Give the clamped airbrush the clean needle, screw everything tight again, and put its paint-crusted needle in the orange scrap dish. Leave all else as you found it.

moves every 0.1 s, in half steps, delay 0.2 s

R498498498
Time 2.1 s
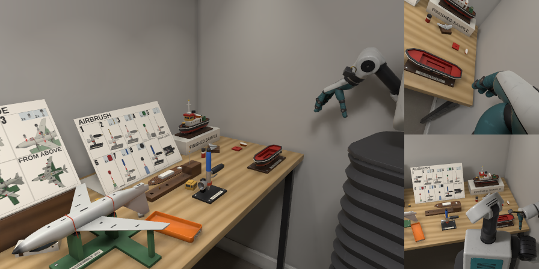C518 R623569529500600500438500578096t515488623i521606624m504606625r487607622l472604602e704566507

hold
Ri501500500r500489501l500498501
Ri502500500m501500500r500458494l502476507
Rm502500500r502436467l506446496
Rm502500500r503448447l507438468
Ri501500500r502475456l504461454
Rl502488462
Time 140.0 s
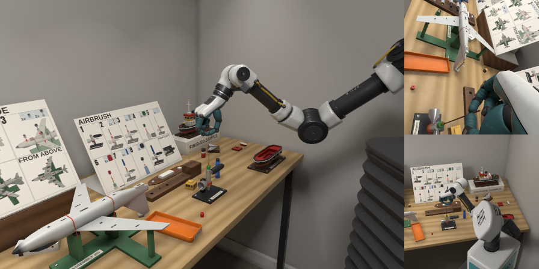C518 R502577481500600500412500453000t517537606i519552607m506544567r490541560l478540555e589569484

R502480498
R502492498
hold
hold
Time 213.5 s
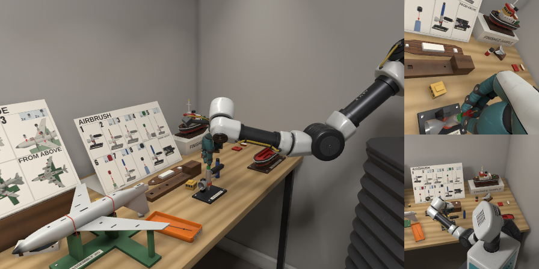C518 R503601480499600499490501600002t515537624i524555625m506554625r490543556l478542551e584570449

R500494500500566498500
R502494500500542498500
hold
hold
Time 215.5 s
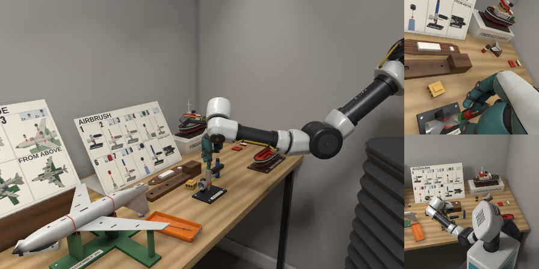C518 R503601480500600499477501597016t515531625i524563625m507562625r490540566l478540559e585571449

R502496498500380502500
R502496498500378502500
R502496498500378500500
R502496498498378500500
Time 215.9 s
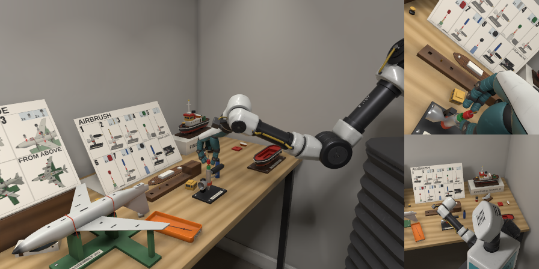C518 R503601481500600500413500550016t515531625i524563625m507562625r490540566l479539560e597582458

R502496498498378500500
R502496498498380500500
R502494500498380500500
R500494500496384500500
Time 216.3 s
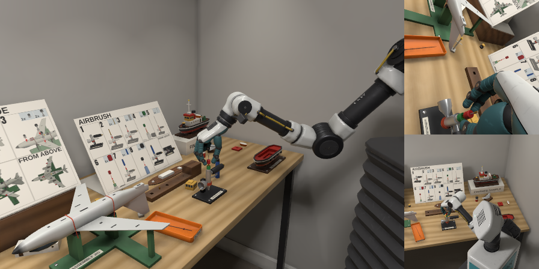C518 R503602481500600501405501469016t515531625i524563625m507562625r490540566l479539560e600581476

R500494500496388500500
R502492498496418500500
R502492496498460500500
hold
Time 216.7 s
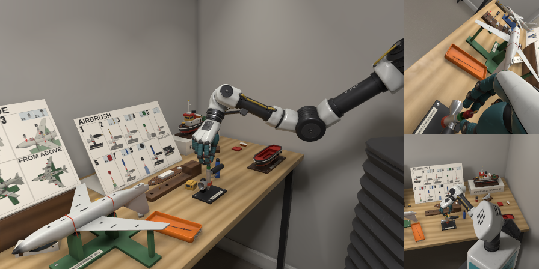C518 R503602481500600500455500411016t515531625i524563625m507562625r490540566l479539560e589568485

hold
hold
hold
R502496498
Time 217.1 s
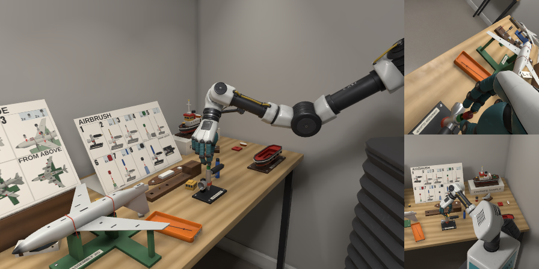C518 R503601481500600500463500407016t515531625i524563625m507562625r490540566l479539560e585564484

R500496498
R500498500
hold
hold
hold
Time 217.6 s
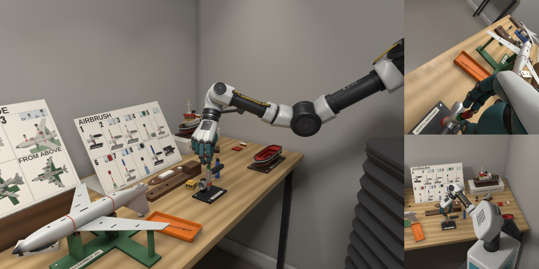C518 R503601481500600500463500407016t515531625i524563625m507562625r490540566l479539560e584564484

Rt500506500i500496500m500495500
hold
Ri500495500m500495500
Rt500505500i500495500m500495500
Rt500500499i500495500m500495500
Ri499500500m500495500
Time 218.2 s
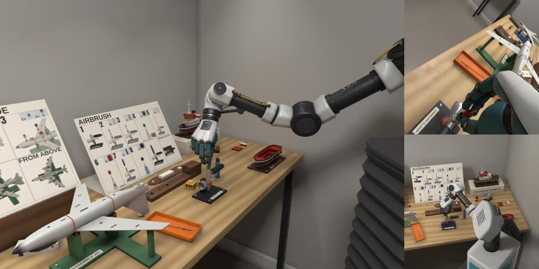C518 R503601481500600500463500407007t515536625i524559625m507558625r490540566l479539560e584564484

Rt500504499i499498500m500499500
Rt501510498i499497499m499498499r500500499l500500499
Rt501514497i499494498m499498498r500500497l500500497
Rt501512497m499497498
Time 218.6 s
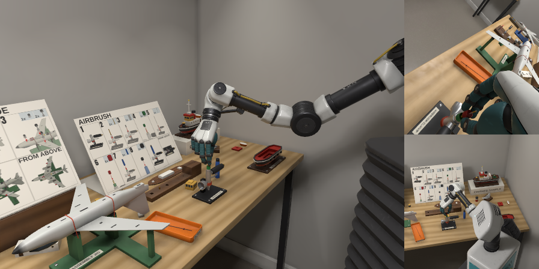C518 R503601481500600500463500407005t515535625i524557626m507554626r490540566l479539560e584564484

R502496496500512500500i499494498m500497498r500500497
R502496496500550500500i499493498m500496498r500500497l501501498
R502496496500586500500l501501498
R502496496500608500500t502512496i498493497r500500497l501501498
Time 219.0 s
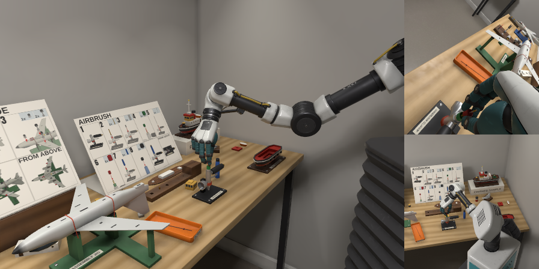C518 R503601481500600500457500410002t514538625i524557626m506553625r490540563l479540557e587567485

R503496494500616502500t503514495i498492497r500500497l500500498
R501496494502620502500l500500498
R499496494502620500500t504514495r500501497l500500498
R499496494502620500500l500501498
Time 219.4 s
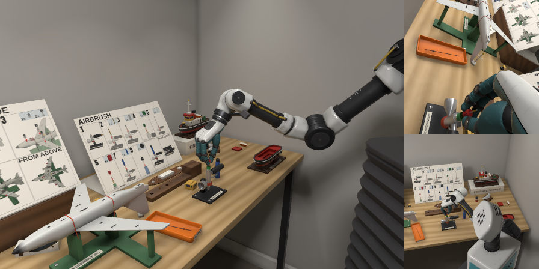C518 R503601481501600500412501453001t513538624i524556625m506552624r490540560l479541554e597577482

R499496496502620500500t506514496
R499496496502622500500
R499496496502620500500t509514495m500496498r499501499l500501499
R496496498502620500500
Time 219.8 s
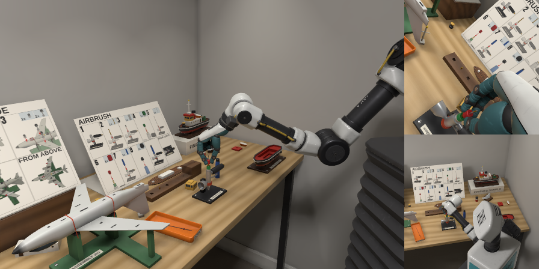C518 R503602481501600499409501542000t511539624i524555625m506553624r490541557l478541552e598582460

R496496498502620498500
R497496496502620498500t511513496m500497499r500502499
R496494498502616498500
R496494498502598500500t513513496i498493497
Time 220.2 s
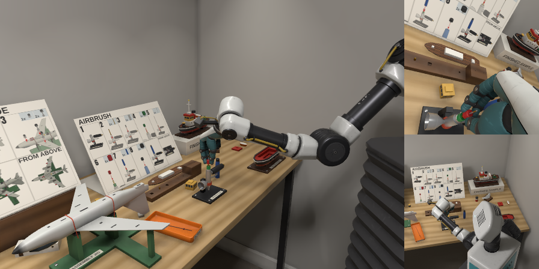C518 R503602481500600499459501591000t509540623i524555625m506552624r490542556l478542551e590576451

R496494500502580500500
R498494500502568498500
R500494502500560498500
R502494500500536500500t502513495i498495498m499492496
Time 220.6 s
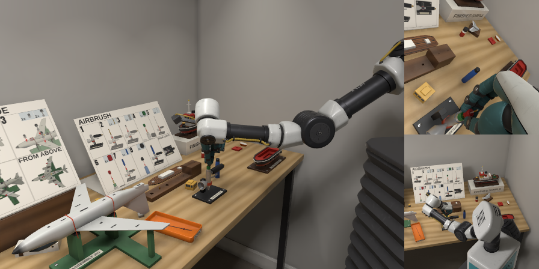C518 R503602480499600500526501597001t513539624i524554625m506555625r490543556l478542551e576560449

R502494498500514500500t494510496i499498499
hold
hold
hold
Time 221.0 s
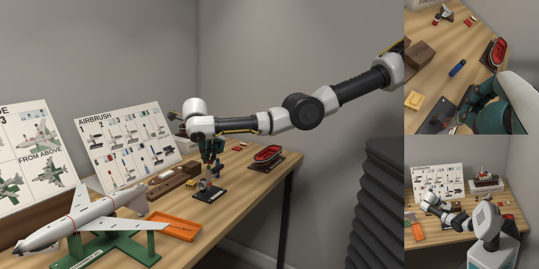C518 R502602481500600500551500586000t523545622i523554625m505555625r490543556l478542551e569549450

Rt493503499i499497499m500496498r500499501l501499501
Rt493492501i500504500m501504499r500499502l501498503
Rt492483502i501511500m501511500r500498505l501498505
Rt492481502i501512500m501512500r500498508l501498507
Rt494483500i500510500m500511500l500499505
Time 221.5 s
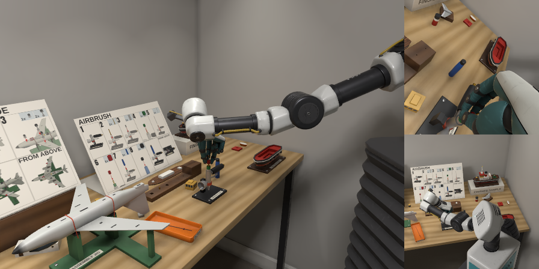C518 R502602481500600500551500586006t519538624i524559625m506560625r490542558l479540554e569548450

Rt498493500m500505500r500499504l500499504
Rt500498500m500501500r500500502
Rt501501500
R502478498500488500500r500500501
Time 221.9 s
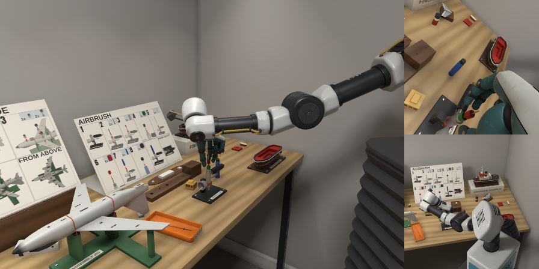C518 R502602481500600500551500586031t514523624i524569625m506570625r490540565l479539559e569548450

R502456498500472500500
R507446509500462500500
R511446526500460500500
R517456559500458500500
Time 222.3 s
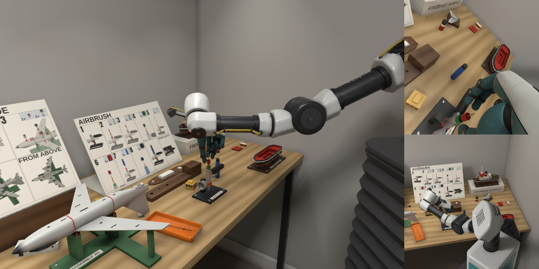C518 R502597481500600500541500591029t515525624i524569625m506569625r490540566l479539560e571552449

R521470587500458500500
R527488608502458500500
R526502612502458500500
R525520606500458500500
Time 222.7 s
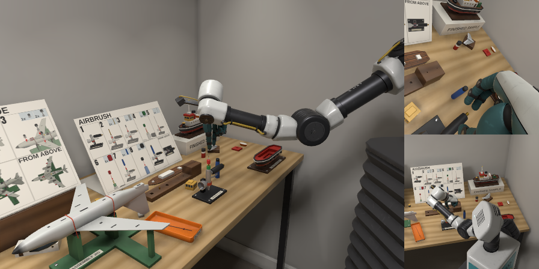C518 R506590497500600500509500600029t515525624i524569625m506569625r490540566l479539560e580565460

R524534600500458500500
R519562573500458500500
R511586538502458500500
R505574511500438502500
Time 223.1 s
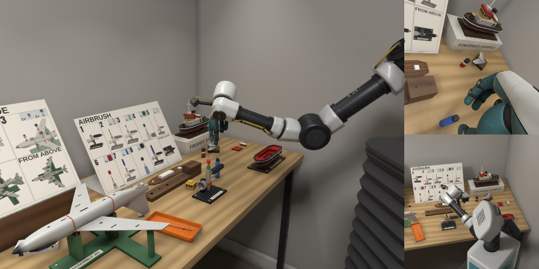C518 R510595515500600500484501599029t515525624i524569625m506569625r490540566l479539560e587572472

R502538498500408502500
R502504498500388502500
R504496497500382502500
R502494498500382502500
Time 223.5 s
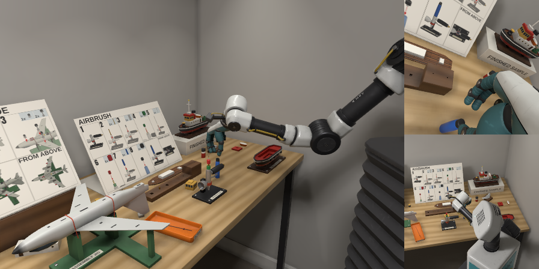C518 R511608518501600500438501579029t515525624i524569625m506569625r490540566l479539560e601579482

R500496496500388502500
R500494496498394502500
R500496496498398500500
R500494498498402502500
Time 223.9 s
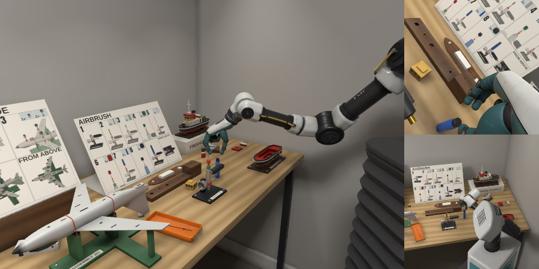C518 R511608518501600501400501502029t515525624i524569625m506569625r490540566l479539560e612574503

R500494498498404502500
R500494498498404500500
R500494496498424500500
R501494494498458500500
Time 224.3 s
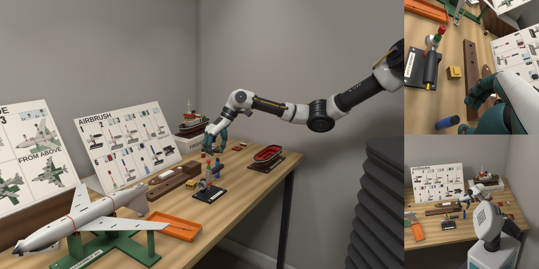C518 R511608519500600501420501440029t515525624i524569625m506569625r490540566l479539560e602565507

hold
hold
hold
hold
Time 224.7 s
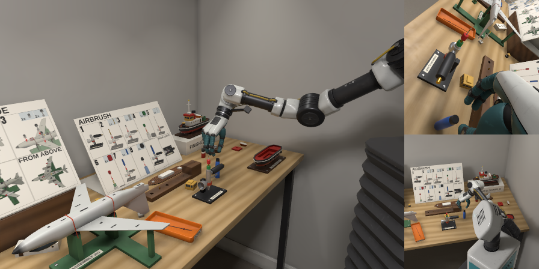C518 R511607518500600500433500426029t515525624i524569625m506569625r490540566l479539560e597562505

hold
R506510497
R512526498
R514540498
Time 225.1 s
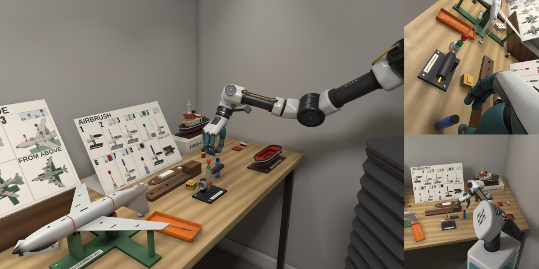C518 R511607518500600500433500426029t515525624i524569625m506569625r490540566l479539560e597561505

R508544497
R504546497
R502544496
R502532498
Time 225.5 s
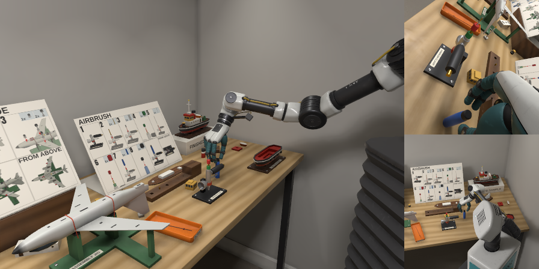C518 R512617518501600500433500426029t515525624i524569625m506569625r490540566l479539560e598564504

R502520498
hold
R504500499
hold
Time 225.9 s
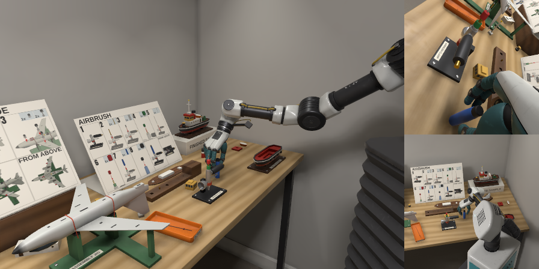C518 R512623518501600500433500426029t515525624i524569625m506569625r490540566l479539560e596564502

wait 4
R504494497
hold
hold
R502494498
hold
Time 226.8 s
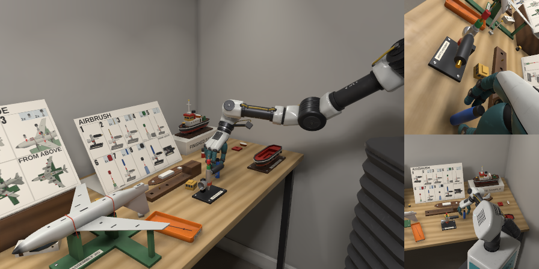C518 R513623518500600500433500426029t515525624i524569625m506569625r490540566l479539560e597564502

hold
Rt500504500i500496500m500495500
hold
Rm500495500
Rt500503500i500496500m500495500
Rt500503500i500496500m500495500
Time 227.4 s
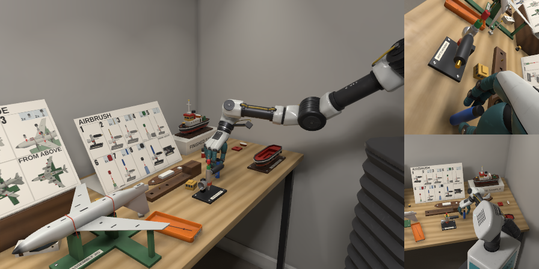C518 R513623518500600500433500426022t515528624i524566625m506565625r490540566l479539560e597564502

Rt500503500m500495500
Rt500503500i500496500m500495500
Rt500504500i500496500m500495500
Rt500501500i500496500m500500499
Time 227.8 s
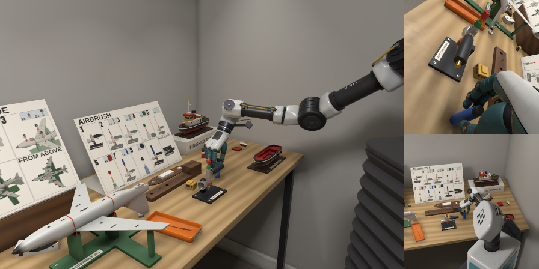C518 R513623518500600500433500426014t515531624i524561625m506559626r490540566l479539560e597564502

Rt500499500i500495500m500501499
Rt500506498i499498499m500496498l500500499
Rt501512496i499497498m500493498r500500497l500500497
R502490498500498502500t501510498i499499499m500495499l501500497
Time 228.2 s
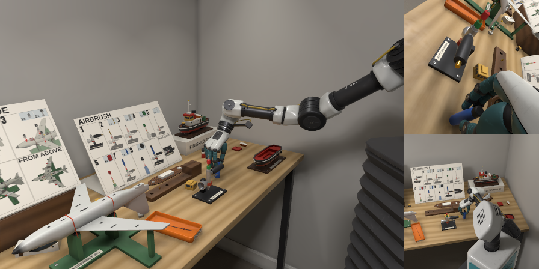C518 R513623518500600500433500426013t515530624i524558626m506558625r490540566l479539560e597564502

R502476498500494502500t501510498i499497499r500500497
R502452498500488500500t501510498i499495499m499494498r500500497l501501497
R502422496500484500500t500510497i499494498m499493497
R502400496500482500500t500510497r500500497
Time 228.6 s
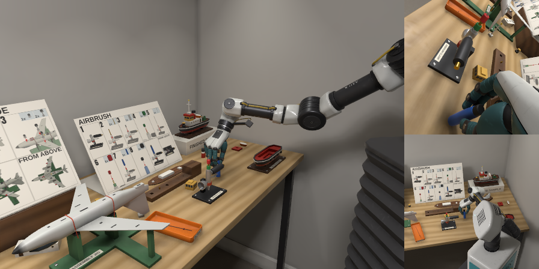C518 R513619518500600500436500424010t516533624i523559625m506557626r490540562l479539556e597563503

R504390499500480500500r500500497l500500498
R502388496500480500500t500512496i499494498m500493497l500500498
R503388494500480500500t501514495m500493496r500501497l500500498
R498402482500480500500t501516495i499493498m500492496l500501498
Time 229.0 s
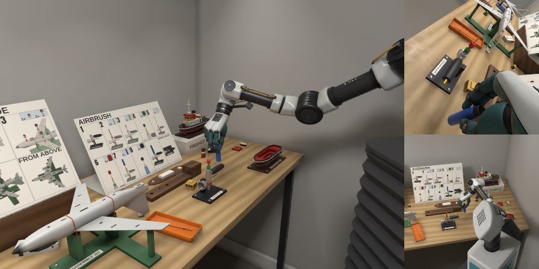C518 R513599518500600500446500416009t516533624i524559625m506556625r490540559l479540553e595558507

R493418461500480498500i499492497
R488442438500480498500t500515495r499501499
R485464426500480500500t500509497i499495498m499494497l500501499
R484478421500478500500r500501499
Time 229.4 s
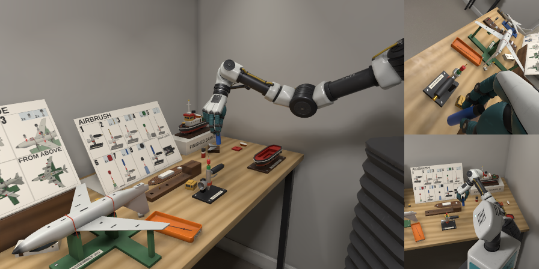C518 R511583512500600500458500409008t516534624i524558625m507556625r490541557l479541551e588553504

R484482421500478500500t500510497r500502499
R483484423498480500500
R485486428500480500500
R486492434500480500500
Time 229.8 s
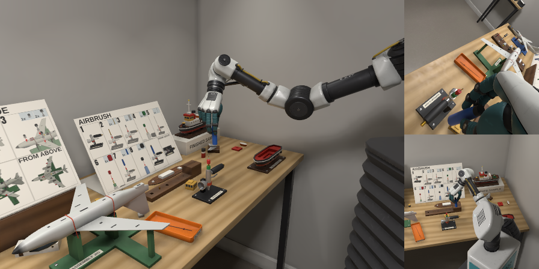C518 R507579497500600500472500404009t515533624i524559625m506556625r490543556l478542551e582553495

R489498442500480500500
R492504451500480500500
R493506457500482500500
R496504467500486500500
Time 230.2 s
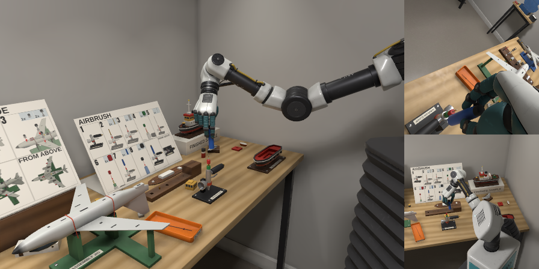C518 R504579485500600500486500401009t515533624i524559625m506556625r490543556l478542551e576551486

R498500480500492500500
R501498490500496500500
hold
R502496498
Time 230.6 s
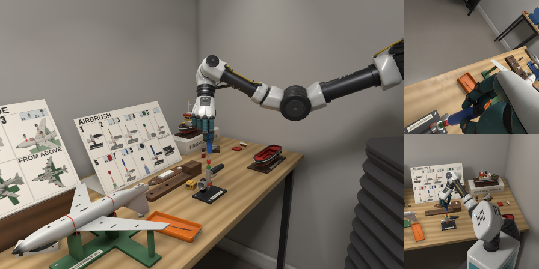C518 R503581481500600500493500400009t515533624i524559625m506556625r490543556l478542551e574550482

hold
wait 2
R502502500497500506500
R502510502493500511500
R504516502
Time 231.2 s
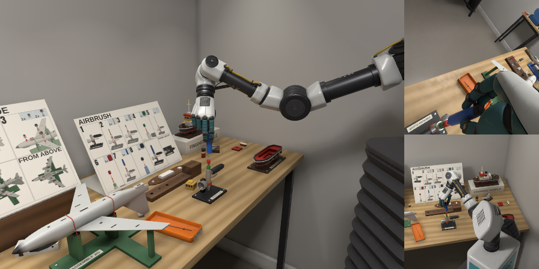C518 R503581480500600500493500400009t515533624i524559625m506556625r490543556l478542551e574550482

R504520499
R502520496
R502520496
R502514498
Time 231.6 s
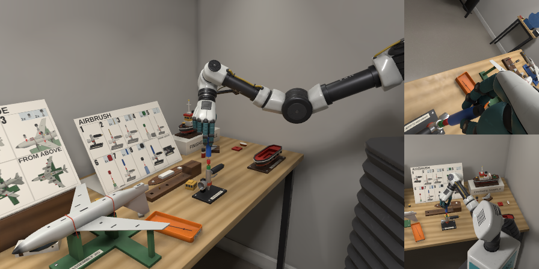C518 R503585481496600496493496400009t515533624i524559625m506556625r490543556l478542551e576553484

R504508499
R504502499
hold
Rt500510497i498495498m500493496
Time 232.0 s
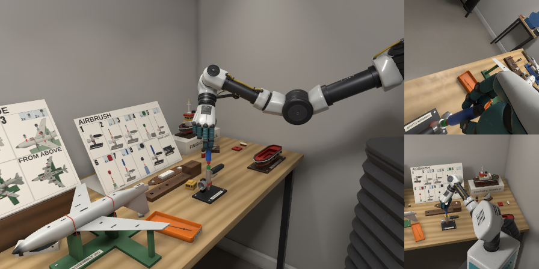C518 R503588481496600496493496400009t515533624i524559625m506556625r490543556l478542551e577554484

hold
hold
R502504498
R502512498
